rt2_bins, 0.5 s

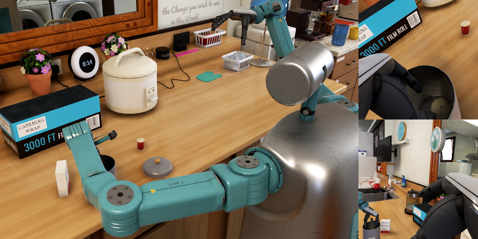R 518 -181 459, -21 75 -62, 71 56 43, 96, tips 15 -12 123, 21 106 124, 4 106 125. L 537 382 119, -15 -26 -95, -97 20 10, 23, tips 14 -20 125, 15 -73 125, 7 -44 68. Camera -321 828 827, 64 -59 -49, -67 -74 2

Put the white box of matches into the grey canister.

0 128 128 128 128 128 128 0 128 128 128 128 128 128 128 128 128 130 136 170 94 131 128 192 129 128 128 129 127 128 128 128 131
